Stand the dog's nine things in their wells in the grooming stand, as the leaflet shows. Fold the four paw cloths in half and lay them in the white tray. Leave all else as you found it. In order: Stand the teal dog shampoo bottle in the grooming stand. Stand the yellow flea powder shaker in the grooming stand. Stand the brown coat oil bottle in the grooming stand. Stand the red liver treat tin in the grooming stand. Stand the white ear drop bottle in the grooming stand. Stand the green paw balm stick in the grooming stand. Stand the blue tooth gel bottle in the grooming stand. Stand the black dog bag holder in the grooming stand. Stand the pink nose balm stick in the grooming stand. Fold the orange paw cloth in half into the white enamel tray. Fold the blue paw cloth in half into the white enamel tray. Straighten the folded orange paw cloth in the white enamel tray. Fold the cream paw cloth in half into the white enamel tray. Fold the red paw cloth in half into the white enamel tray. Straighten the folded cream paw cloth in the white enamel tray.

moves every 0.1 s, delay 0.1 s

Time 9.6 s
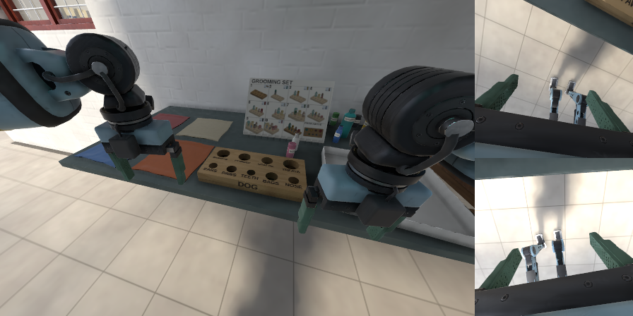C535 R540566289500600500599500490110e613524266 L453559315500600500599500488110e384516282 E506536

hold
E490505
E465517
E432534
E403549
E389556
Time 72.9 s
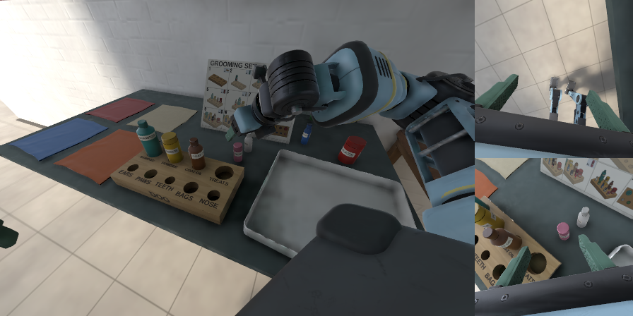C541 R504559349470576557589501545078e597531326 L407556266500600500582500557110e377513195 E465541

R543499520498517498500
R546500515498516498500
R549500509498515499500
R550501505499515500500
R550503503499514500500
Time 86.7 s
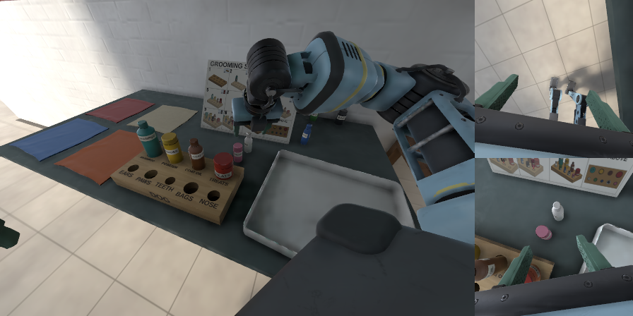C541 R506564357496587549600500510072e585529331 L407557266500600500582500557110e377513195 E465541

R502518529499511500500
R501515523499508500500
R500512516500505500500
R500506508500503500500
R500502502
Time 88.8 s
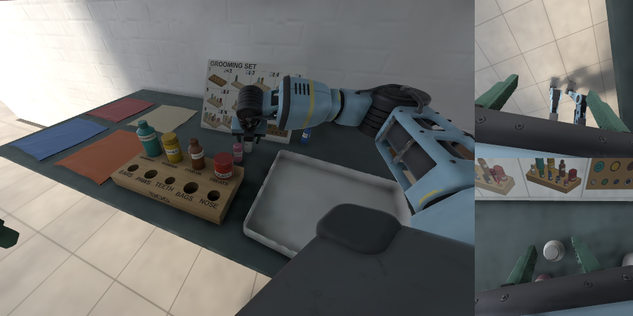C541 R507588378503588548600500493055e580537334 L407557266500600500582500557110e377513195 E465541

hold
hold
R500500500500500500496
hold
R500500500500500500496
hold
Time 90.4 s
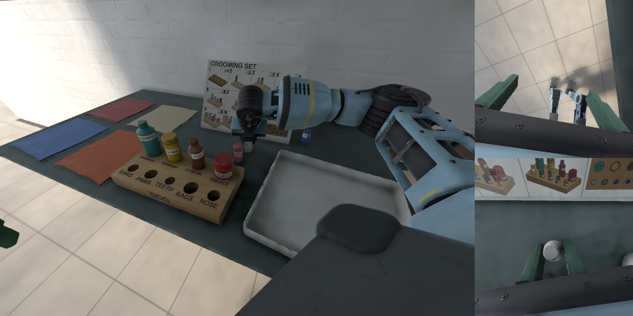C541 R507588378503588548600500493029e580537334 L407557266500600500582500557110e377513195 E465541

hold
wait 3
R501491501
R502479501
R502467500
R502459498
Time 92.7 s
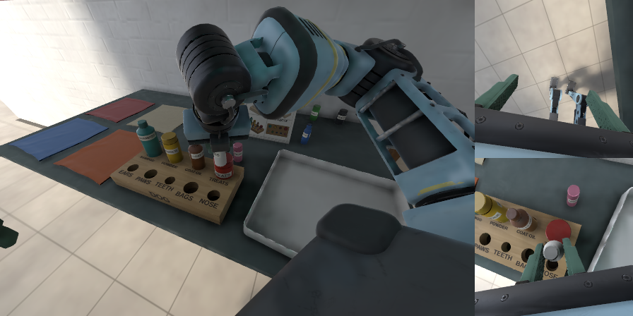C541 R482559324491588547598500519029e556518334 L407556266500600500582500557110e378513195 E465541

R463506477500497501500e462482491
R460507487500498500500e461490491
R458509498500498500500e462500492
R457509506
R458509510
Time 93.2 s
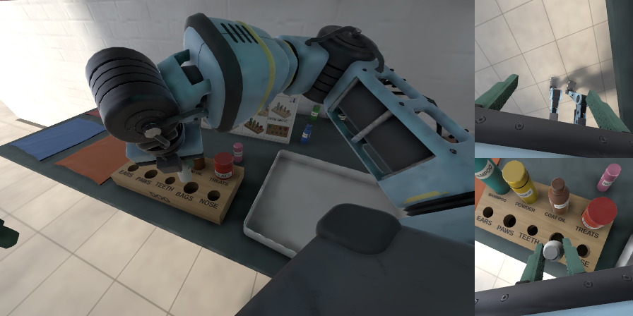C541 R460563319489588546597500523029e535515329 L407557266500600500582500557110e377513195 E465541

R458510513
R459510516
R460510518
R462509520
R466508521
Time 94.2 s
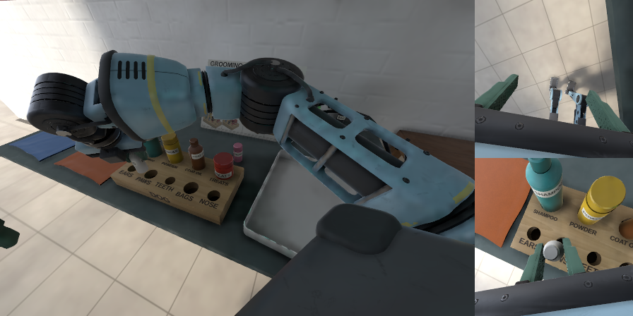C541 R427571334489588547597500523029e509524319 L407557266500600500582500557110e378513195 E465541

hold
hold
R495500503
R489501505499500500500
R483504508
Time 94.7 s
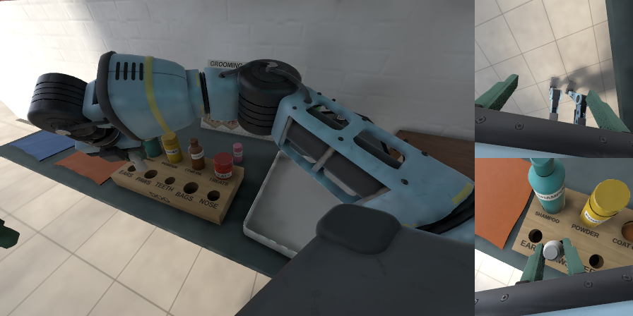C541 R425572336489588546597500523029e507524318 L407557266500600500582500557110e377513195 E465541

R480505511
R480506511
R482507509
R487507507
R491505505
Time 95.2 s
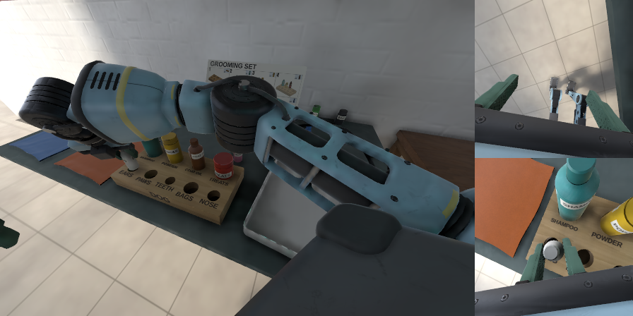C541 R415575341489588546597500522029e498529311 L407557266500600500582500557110e377513195 E465541

R495503503
R499501501
hold
hold
R499500500499500500500
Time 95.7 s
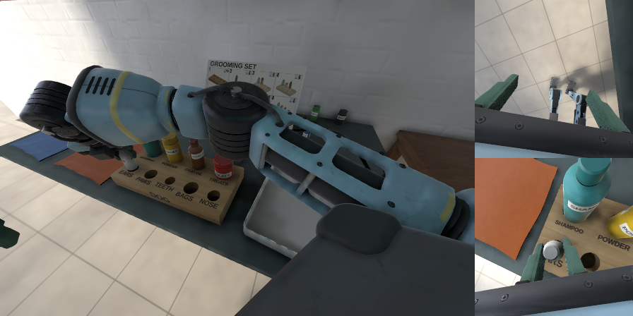C541 R414576342489588546597500523029e497530309 L407557266500600500582500557110e377513195 E465541

R498501501
R499502500
R500502500
R500502500
R500503500
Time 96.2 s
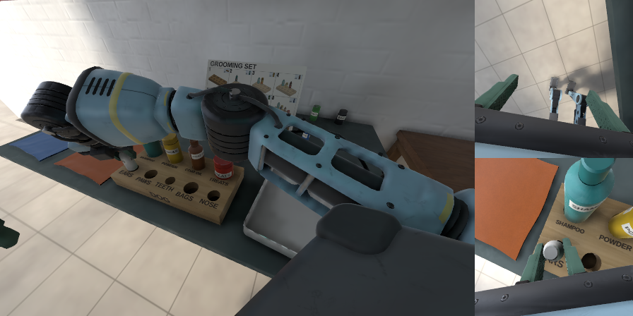C541 R413577342489588545597501523029e496530309 L407557266500600500582500557110e377513195 E465541

R500503500
R500504500
hold
hold
hold
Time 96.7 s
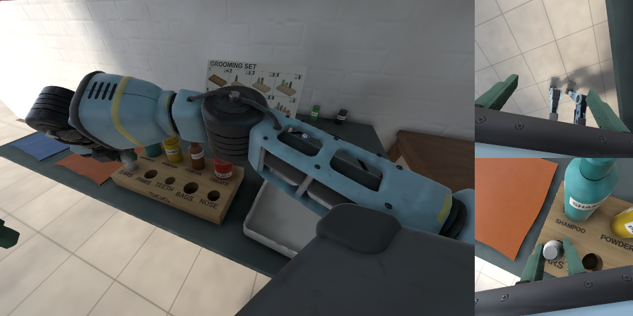C541 R413578342489588545597501523029e496531309 L407557266500600500582500557110e377513195 E465541

R500503500
R500508500
R500510500
R500509500
R500508500
R500506500
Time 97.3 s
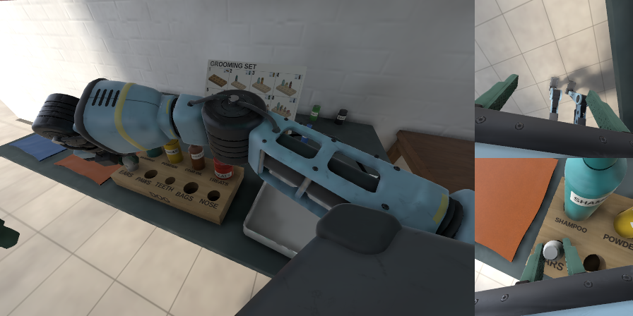C541 R413583342489588545597501523029e496533309 L407557266500600500582500557110e377513195 E465541

R500504500
R500502500
R500501500
hold
hold
R500500500500501500531
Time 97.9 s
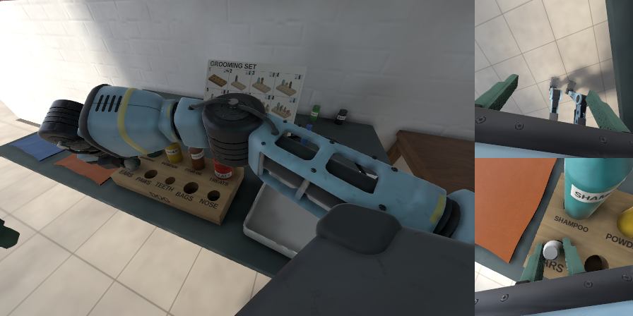C541 R413584342489588545597501523029e496534310 L407557266500600500582500557110e377513195 E465541

hold
R500500499500500500500
hold
hold
hold
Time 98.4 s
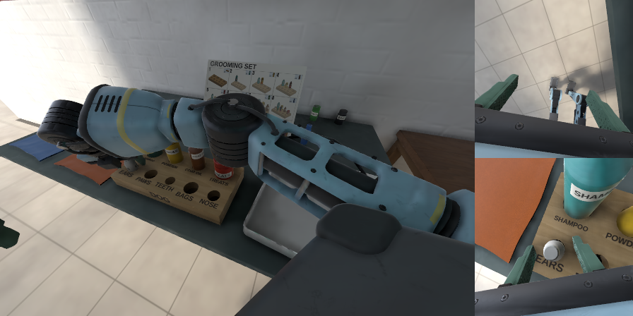C541 R413584342489588545598501522060e496534309 L407557266500600500582500557110e377513195 E465541

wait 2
R501490495
R502478489
R505465483
R511459479
R523464477
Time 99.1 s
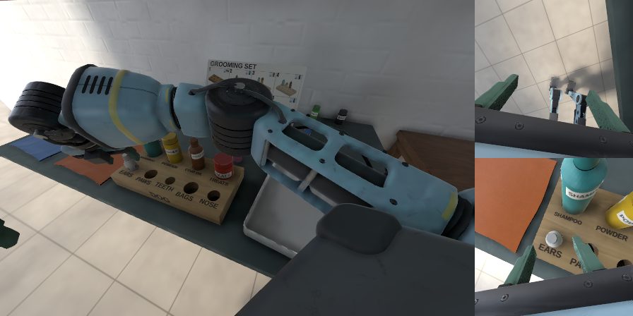C541 R416570335489588546598501522060e499525311 L407557266500600500582500557110e377513195 E465541

R534474475500499500500
R543483477500498500500
R547489479
R549493481500498499500
R550495482500498499500
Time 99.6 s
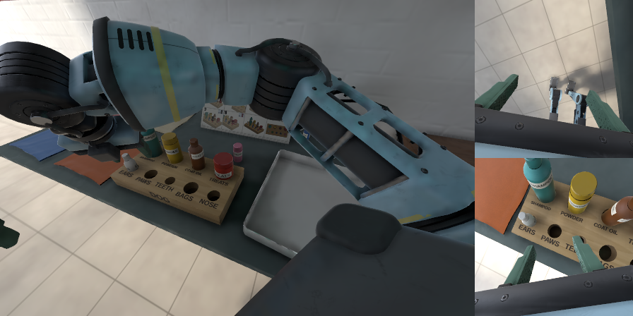C541 R439561323487588546597501525060e519517323 L407557266500600500582500557110e377513195 E465541

R552496484
R552497486500499499500e540493514
R552496492e541492511
R552496498500501499500
R552497510500503500500
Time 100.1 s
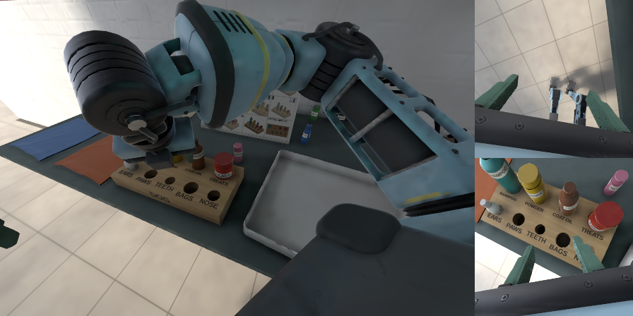C541 R467558317487587547596500527060e541513330 L407557266500600500582500557110e377513195 E465541

R550498521500505500500
R547498529500506499500
R544498533501506499500
R543498534501506500500e548508498
R543499535501507500500e550507495
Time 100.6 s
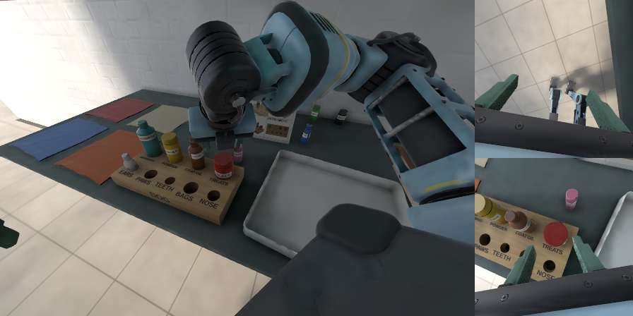C541 R492557332491587549599500517060e569517333 L407557266500600500582500557110e377513195 E465541

R543499534502507500500
R544499532502506500500
R547500528502506500500
R549500525502506500500
R550501521502506499500
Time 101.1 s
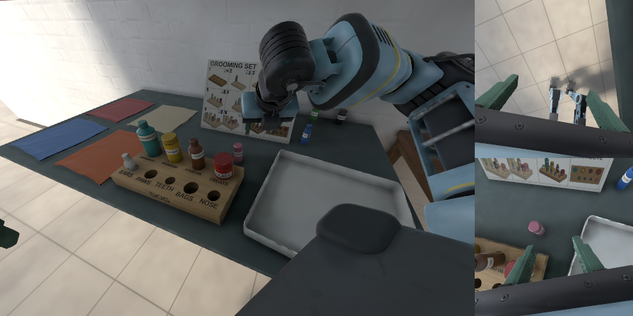C541 R517557349497585553600501505060e595525326 L407557266500600500582500557110e377513195 E465541

R551501519503506499500
R552502517503506500500
R553502516503506500500
R552503517504506499500
R551504518504506499500
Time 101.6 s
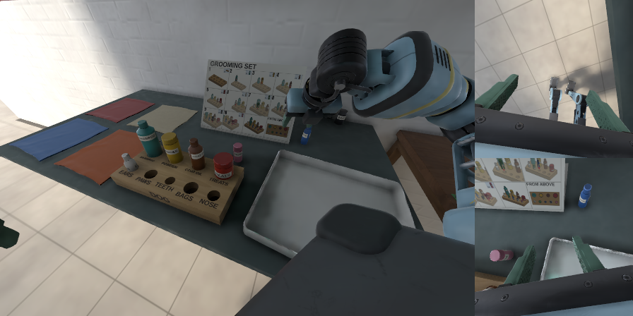C541 R546558359503582558600500494060e617536312 L407557266500600500582500557110e377513195 E465541

R551504520504506499500
R550504523504506499500
R546505528504505500500e516514478 Le500500500
R541506533504505500500e510512484
R533507540504504499500
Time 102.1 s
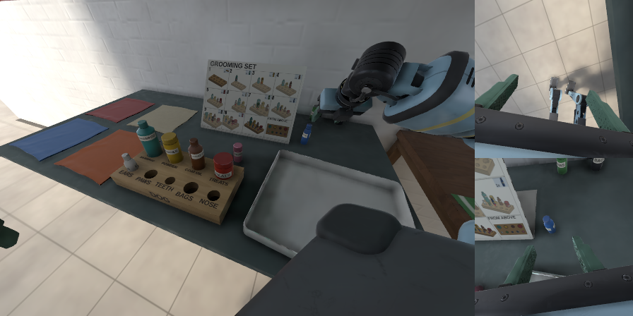C541 R572560373510577563599501484060e628544299 L407557266500600500582500557110e377513195 E465541

R526508546503503499500
R522509549503502499500
R520510549503502499500
R518511549503502499500
R516511550503501499500
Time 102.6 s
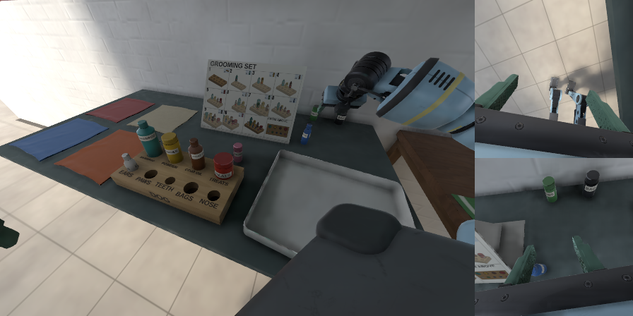C541 R585566399514574566598500479060e624542304 L407557266500600500582500557110e377513195 E465541

R514511551503501500500
R512511550503501500500
R510510547
R508509542502500499500e475492523 Le500500500
R505508533
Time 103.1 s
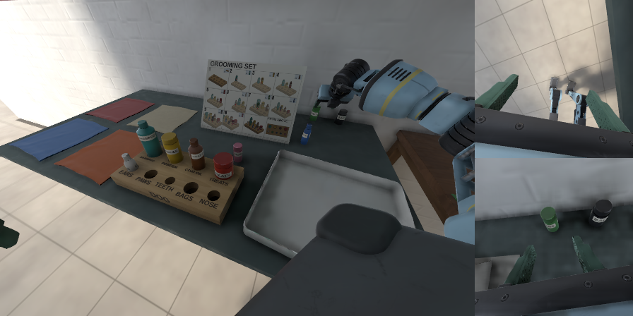C541 R592572425516572568598499478060e613538316 L407557266500600500582500557110e377513195 E465541

R502504523
R500503512
hold
hold
R498499500
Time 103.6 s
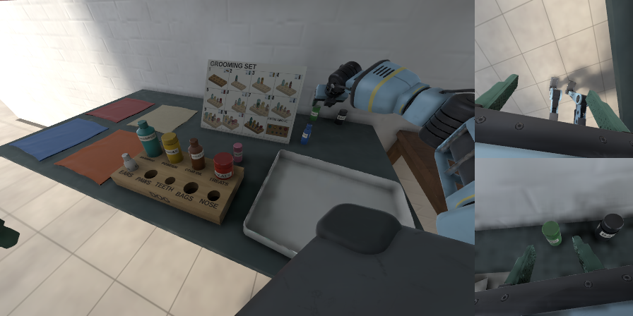C541 R593573431516571569598500478060e608537320 L407557266500600500582500557110e377513195 E465541

hold
hold
R499500500
hold
R499500500
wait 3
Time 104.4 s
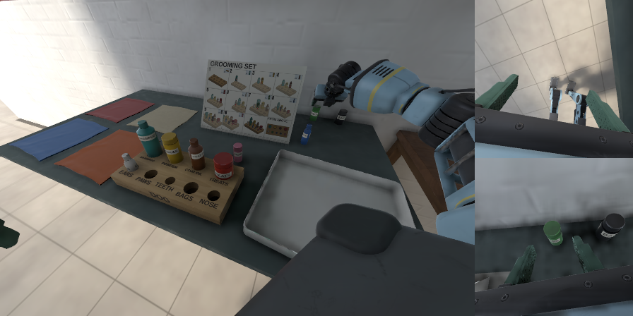C541 R593573431516571569598500478060e608537320 L407557266500600500582500557110e377513195 E465541

R501504504
R502508508
R502513512
R503516515
R503517517
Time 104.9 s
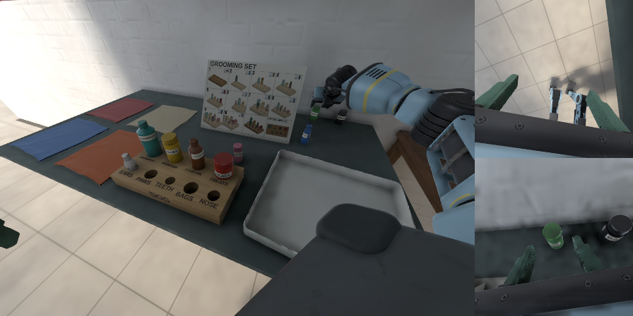C541 R594578436516571569598500478060e603538323 L407557266500600500582500557110e377513195 E465541

R504517516501500500500
R503515515
R503513513
R502511510
R502508507
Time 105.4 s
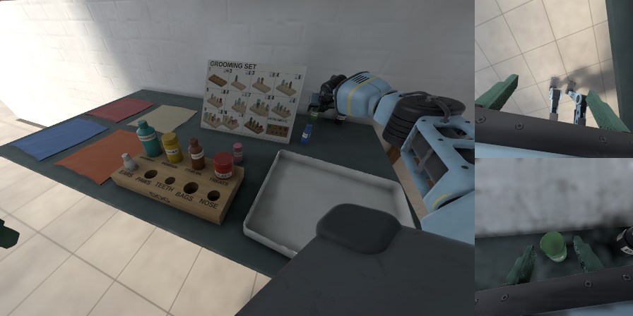C541 R595586444515571569598500478060e593541329 L407557266500600500582500557110e377513195 E465541

R501504504
hold
hold
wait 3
R501499500
hold
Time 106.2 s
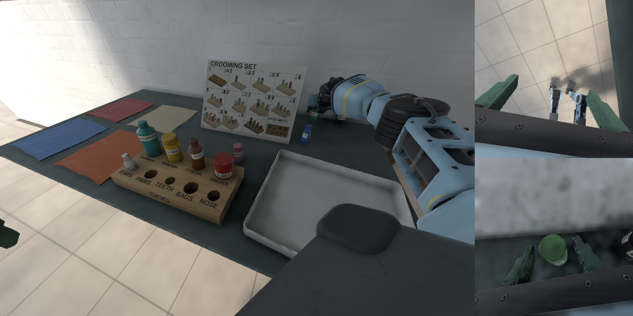C541 R595587445516571569598500478060e591542330 L407557266500600500582500557110e377513195 E465541

R501500500
hold
hold
R500500500500500500496
hold
R500500500500500500496
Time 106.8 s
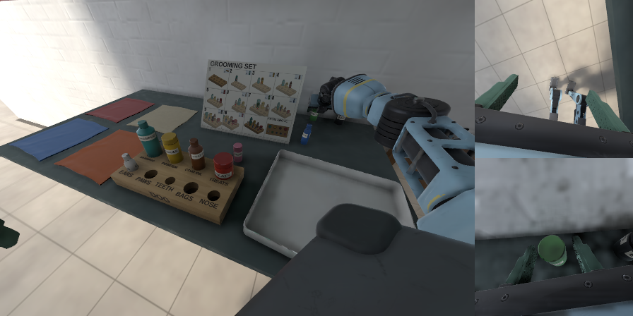C541 R596587445516570569598500478056e591542330 L407557266500600500582500557110e377513195 E465541

R500500500500500500496
R500500500500500500496
R500500500500500500496
R500500500500500500496
R500500500500500500496
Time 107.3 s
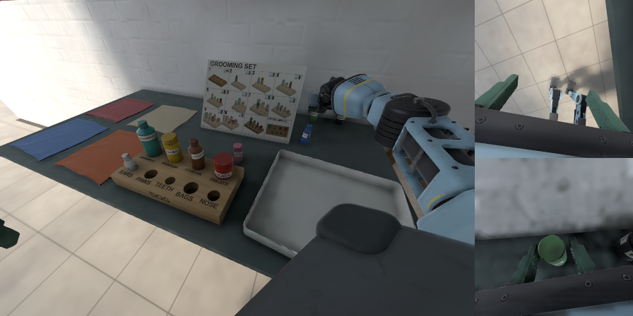C541 R596587445516571569598500478046e591542330 L407557266500600500582500557110e377513195 E465541

R500500500500500500496
R500500500500500500496
R500500500500500500496
R500500500500500500496
R500500500500500500496
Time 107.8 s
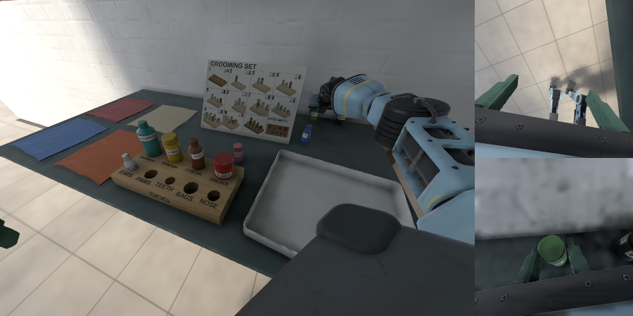C541 R596587445516570569598500478036e591542330 L407557266500600500582500557110e377513195 E465541

R500500500500500500496
hold
hold
R500500500500500500496
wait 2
R501490498
R502478494
R502467486
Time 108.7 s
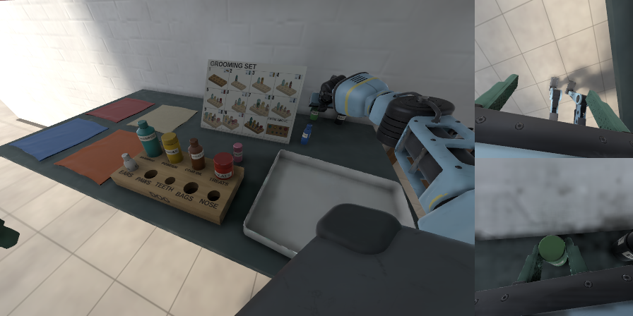C541 R596583444516570569598500478034e594540329 L407557266500600500582500557110e377513195 E465541

R501462478
R498466469
R495473462
R493479458
R491483455499500501500
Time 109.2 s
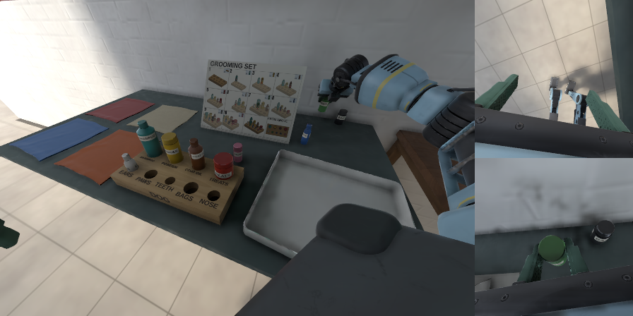C541 R595566426516570570598500478034e613537316 L407557266500600500582500557110e377513195 E465541

R490487453
R489490453
R484492454
R478493455499499500500
R472495458499498500500
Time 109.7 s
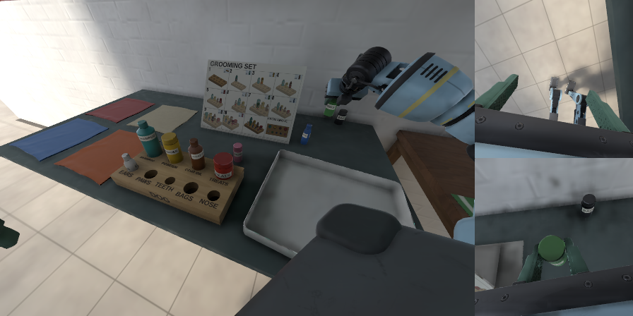C541 R587560400515570570598500478034e625542303 L407557266500600500582500557110e377513195 E465541

R468496461499497500500
R465497463499496500500e501503497
R463497465499496500500
R462497466500496500500
R460497466500496500500
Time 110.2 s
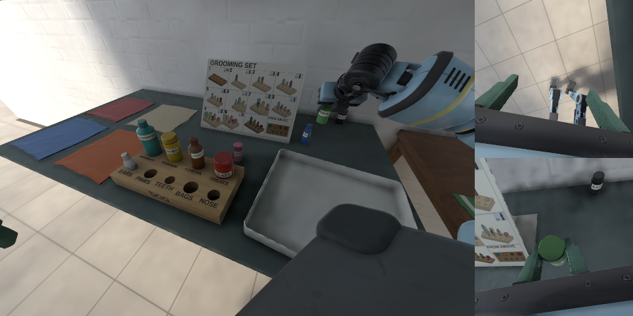C541 R569557380511570571599500485034e625541302 L408556266500600500582500557110e378513195 E465541

R460498466499496500500
R459499467499496500500
R458499469499495500500
R457498471499494500500e481487519
R457498473499494500500e477484522
